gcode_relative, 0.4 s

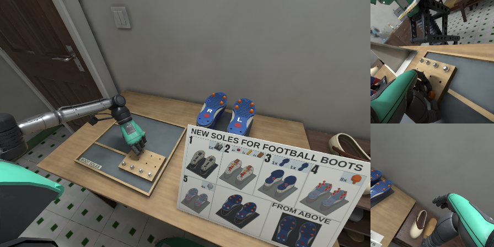R 480 -335 551, 0 0 -100, 100 0 0, 96, tips 15 -12 123, 21 106 124, 4 106 125, -13 107 122, -28 104 102. L 396 383 22, 0 1 -100, 55 84 1, 15, tips 17 -26 107, 17 -68 108, 6 -43 74, -10 -40 66, -22 -39 59. Base. Head 20 39. Camera 128 29 554, 66 27 -71, 34 -94 -4

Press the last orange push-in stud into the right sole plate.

T2 G91 G1 X0.0 Y0.0 Z0.0 A0.0 B0.0 C0.0 S6.0
T2 M100 (thumb) 0.0 -3.5 0.0
T2 M100 (index) 0.6 6.5 0.1
